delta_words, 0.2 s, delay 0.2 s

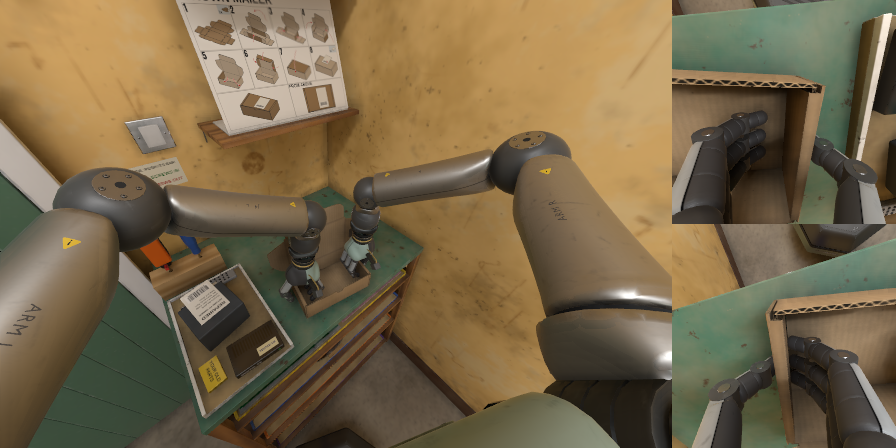R 70 600 470, -3 100 6, -87 0 -49, 6, tips 0 -11 143, 23 12 146, 0 12 146, -23 13 146. L -105 601 369, -13 99 -3, -87 -13 -48, 41, tips 0 30 145, 23 -27 146, 0 -29 147, -23 -28 146. Base. Head -16 41. Camera 1466, 0 66 75, 100 0 0

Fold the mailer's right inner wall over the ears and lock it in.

R left 4 down 2 away 1 ccw 1 open 2t500499500i500501500m500501500r500501500 L down 4 tipleft 1 close 2t500500500i500491502m500502500r500500500 B500500500
